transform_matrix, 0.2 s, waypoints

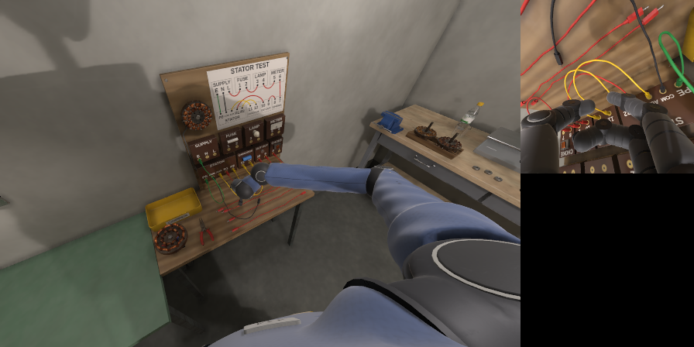R 795 -165 160, 71 -10 -70, 40 88 27, 0, tips 0 -31 170, 15 9 177, -15 -25 120. Base. Head -20 45. Camera 133 -34 931, 66 -23 -72, -34 -94 0
matrix: -0.587 0.397 0.706 0.795 0.469 0.877 -0.103 -0.165 -0.660 0.271 -0.701 0.160; gripper: 0.000; thumb: 0.000 -0.031 0.170; index: 0.015 0.009 0.177; middle: -0.015 -0.025 0.120
base: 0.000 0.000 0.000
head: -0.342 0.792

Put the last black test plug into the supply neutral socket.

matrix: -0.523 0.504 0.688 0.755 0.539 0.820 -0.191 -0.181 -0.661 0.270 -0.700 0.137; index: 0.015 0.009 0.176
